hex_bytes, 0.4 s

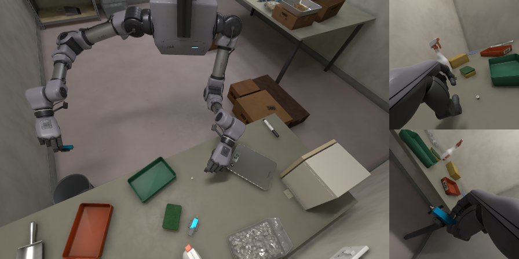R -551 755 404, -15 92 -36, 59 -20 -78, 13, tips 15 31 124, 22 60 124, 5 58 125, -12 43 55, -28 40 50. L 109 785 335, -40 87 -29, 23 40 89, 11, tips 16 -28 109, 22 -65 110, 5 -43 75, -11 -40 66, -27 -38 60. Base. Camera 871, 5 82 57, 100 -7 0

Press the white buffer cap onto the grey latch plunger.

800800800800800800FFF800800800800800800800800800800800800800800800800800800800800800E2080080080080080080080080080080080080080080080082388C723
